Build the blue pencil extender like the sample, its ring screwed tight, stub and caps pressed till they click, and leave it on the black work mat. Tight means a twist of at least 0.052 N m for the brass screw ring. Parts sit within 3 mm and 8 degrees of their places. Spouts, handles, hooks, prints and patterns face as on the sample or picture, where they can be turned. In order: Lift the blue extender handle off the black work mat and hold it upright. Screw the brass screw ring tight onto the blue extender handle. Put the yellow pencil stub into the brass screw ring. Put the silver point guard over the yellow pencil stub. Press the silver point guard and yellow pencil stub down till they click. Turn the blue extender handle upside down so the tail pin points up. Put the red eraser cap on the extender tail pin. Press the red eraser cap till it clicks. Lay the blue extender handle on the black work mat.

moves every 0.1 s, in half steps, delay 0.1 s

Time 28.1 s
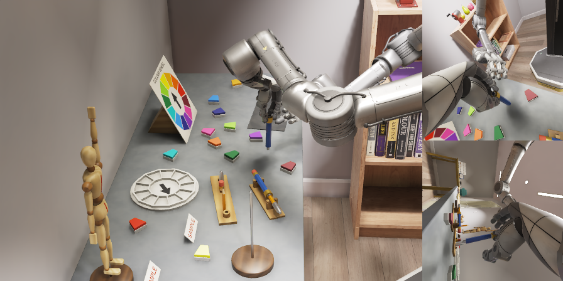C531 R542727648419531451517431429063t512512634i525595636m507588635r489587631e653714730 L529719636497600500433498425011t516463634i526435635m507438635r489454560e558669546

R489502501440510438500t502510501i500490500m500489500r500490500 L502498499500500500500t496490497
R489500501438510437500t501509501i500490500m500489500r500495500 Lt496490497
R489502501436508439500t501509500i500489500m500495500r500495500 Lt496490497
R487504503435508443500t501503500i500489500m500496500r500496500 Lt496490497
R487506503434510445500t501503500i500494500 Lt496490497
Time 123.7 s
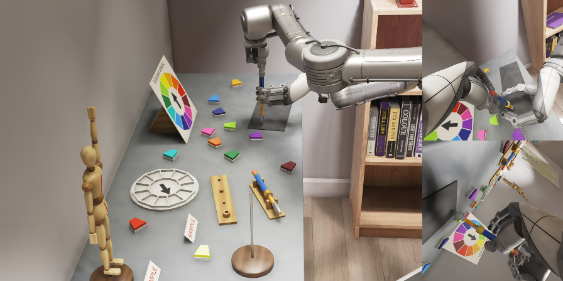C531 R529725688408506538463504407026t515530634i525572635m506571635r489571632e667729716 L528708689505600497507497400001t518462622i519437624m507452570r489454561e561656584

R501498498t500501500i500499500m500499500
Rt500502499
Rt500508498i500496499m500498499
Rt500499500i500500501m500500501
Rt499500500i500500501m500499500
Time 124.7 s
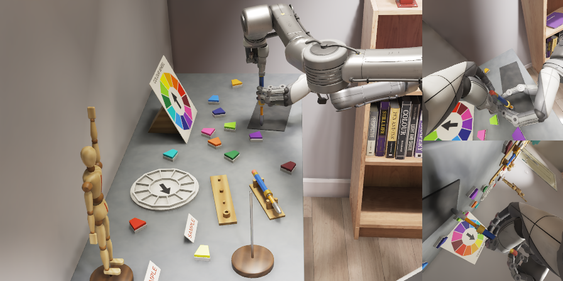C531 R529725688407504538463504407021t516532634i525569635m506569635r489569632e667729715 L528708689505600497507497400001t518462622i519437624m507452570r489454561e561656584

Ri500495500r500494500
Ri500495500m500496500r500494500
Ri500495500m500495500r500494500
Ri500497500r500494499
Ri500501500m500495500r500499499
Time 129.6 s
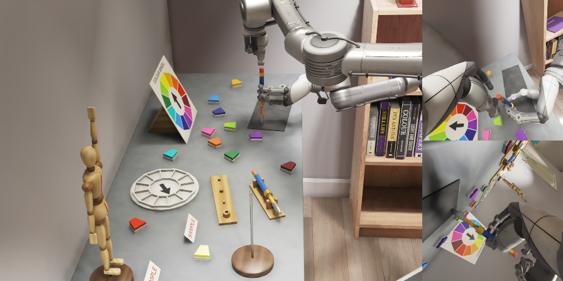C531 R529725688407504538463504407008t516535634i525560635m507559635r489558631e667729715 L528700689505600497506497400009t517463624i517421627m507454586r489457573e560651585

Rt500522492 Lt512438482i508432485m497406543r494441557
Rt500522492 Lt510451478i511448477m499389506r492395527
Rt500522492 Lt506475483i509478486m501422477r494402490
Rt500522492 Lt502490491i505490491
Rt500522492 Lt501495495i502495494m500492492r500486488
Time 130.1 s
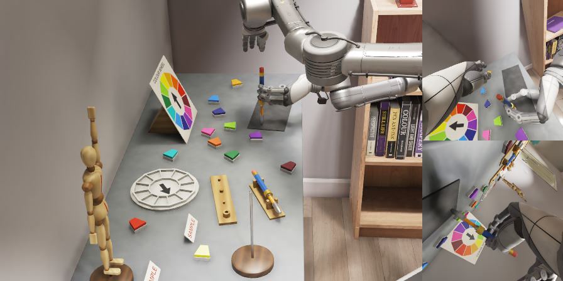C531 R529725688407504538463504407008t516535634i525560635m507559635r489558631e667729715 L528700689505600497506497400040t530399604i528349609m505337613r481347609e560651585

Rt500522492 Lr500496496
Rt500522492 L503500497506500500500i500498498m500499499
R501498496t500522492m500495498 L505506497514502502500r500499499
R500498494502500499500t500522492 L507518498522506504500e493530467
Rt500522492 L509530498526506505500e495546464
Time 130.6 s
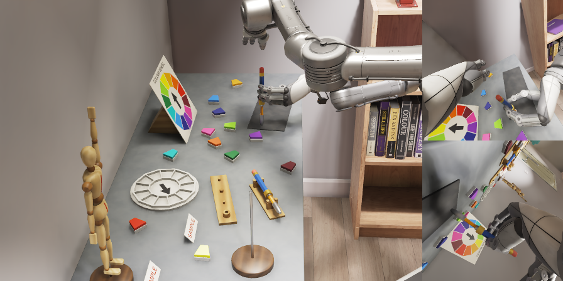C531 R529725687407505538462505407008t516535634i525560635m507559635r489558631e667729716 L529702690504600506504506400040t530396601i529345604m504334610r481344606e559655580

R501498496502500499500t500522492 L510538501526506503500
R501498496t500522492 L512542501524506502500
R501498496502500501500t500522492 L514546502522506502500
R501498496502500501500t500522492 L512544503522506502500
Rt500522492 L510544501522506502500
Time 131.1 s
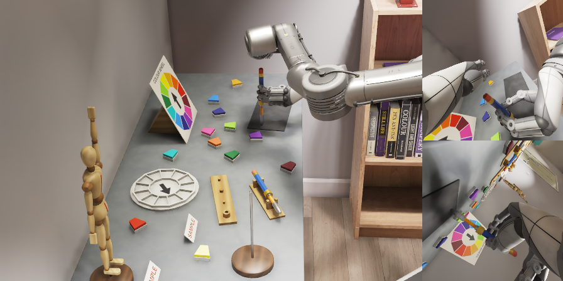C531 R529725687408504538462506408008t516535634i525560635m507559635r489558631e666729716 L531713692502596528499528404040t530396601i529345604m504334610r481344605e561671572

Rt500522492 L509544498522504502500
Rt500522492 L507536498518504501500
Rt500522492 L505522497514504502500
Rt500522492 L503510497508502500500
Rt500522492
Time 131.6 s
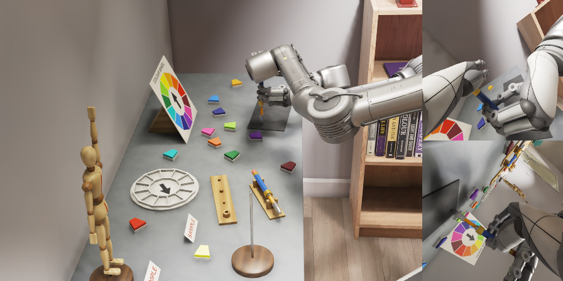C531 R529725687408504538462506408008t516535634i525560635m507559635r489559631e666729716 L532721692502591541495541409040t530396601i529345604m504334610r481344605e564681569

Rt500522492
Rt500522492 L502498499
Rt500522492r500496498
Rt500522492
Rt500522492
Rt500522492r500497499 L501502496
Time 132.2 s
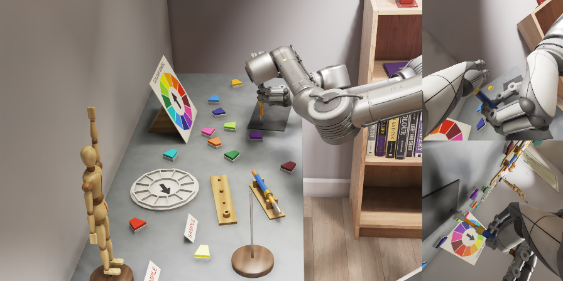C531 R529725687408504538462506408008t516535634i525560635m507559635r489558631e666729716 L532721693502591541495541409040t530396601i529345604m504334610r481344605e564682569

Rt500522492 L501506496
Rt500522492 L501510496
Rt499522492 L503510497
Rt499522492r500496498 L502508499
Rt499522492 L502508499
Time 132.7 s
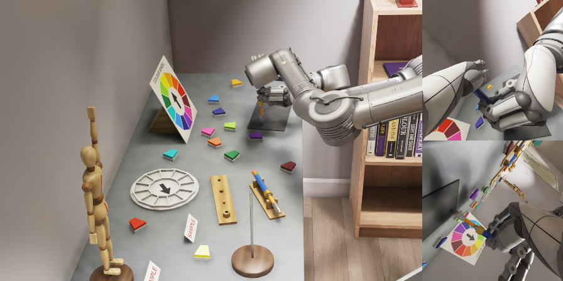C531 R529725687408504538462506408008t516535634i525560635m507559635r489558631e666729716 L532724692502591541495542409040t530396601i529345604m504334610r481344605e565683570

Rt499522492 L503512497
Rt499522492r500497499 L501516496
Rt499522492i497485494 L501520496
Rt499522492 L501524496
Rt499522492 L501528496
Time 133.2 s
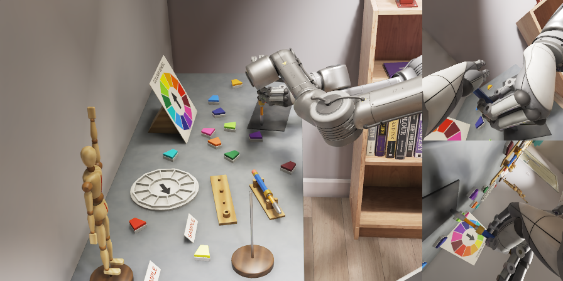C531 R529725687408504538462506408008t516535634i526560636m507560635r489558631e666729716 L532724692501591542495542409040t530396601i529345604m504334610r481344605e565683570

Rt499522492r500496498 L501534496
Rt499522492 L502538499
Rt499522492 L502540499
Rt499522492r500497499 L501546496
Rt499522492 L501550496
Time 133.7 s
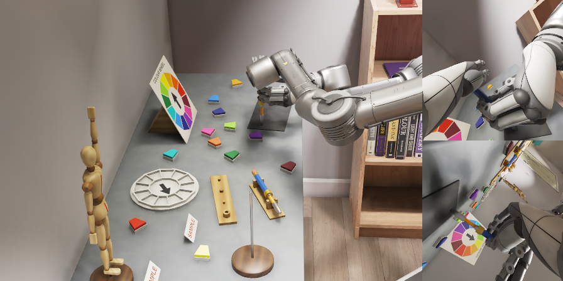C531 R529725687408504538462506408008t516535634i526560636m507559635r489558631e666729716 L532725693500591541494541409040t530396601i529345604m504334610r481344605e565684571

Rt499522492 L501552496
Rt499522492
R498502501t499522492 L498502501500500500500
Rt499522492
Rt499522492
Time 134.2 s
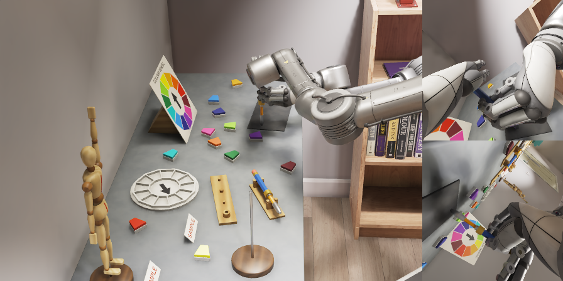C531 R528725687407504538463506407008t516535634i525559635m507559635r489558631e666729716 L531725693499592540494540409040t530396601i529345604m504334610r481344605e565683571

Rt499522492
Rt499522492
Rt499522492 L504506495
Rt499522492 L504508493502500494500
Rt499522492 L507512491502502492500
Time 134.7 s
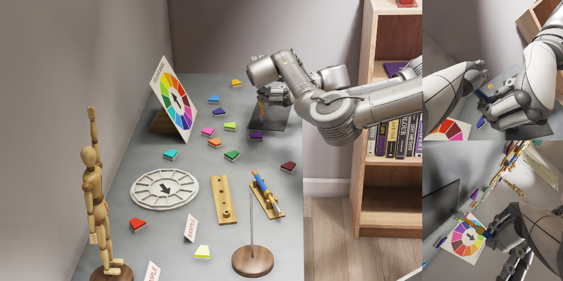C531 R529725687407504538463506407008t516535634i525560636m507559635r489558631e666729716 L531724693500591541494541409040t530396601i529345604m504334610r481344605e565684570

Rt499522492r500496498 L506514493504502495500
Rt499522492 L504518495
Rt499522492 L503520497
Rt499522492 L501524496
Rt499522492r501497499 L501526496
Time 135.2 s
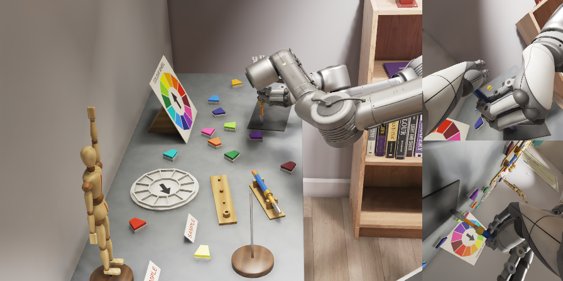C531 R529725687408504538463507408008t516535634i525560636m507559635r489558631e666729716 L532725692502591542494542410040t530396601i529345604m504334610r481344605e565684570

Rt499522492 L501528496
Rt499522492 L503532497
Rt499522492 L503534497
Rt499522492 L503536497
Rt499522492 L501540496
